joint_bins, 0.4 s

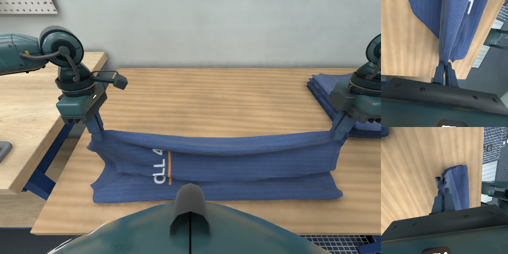R joints 72 70 -66 103 -89 107 -57, 396 -374 935, -18 0 -98, -98 0 18, 4. L joints 102 54 -103 110 -76 90 -35, 393 232 936, -18 -1 -98, -98 0 18, 6. Torso joints 355. Base. Head 0 48. Camera 108 0 1281, 67 0 -74, 0 -100 0

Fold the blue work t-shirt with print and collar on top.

123 107 119 95 117 121 114 2 112 112 124 97 122 120 112 16 127 128 128 128 128 128
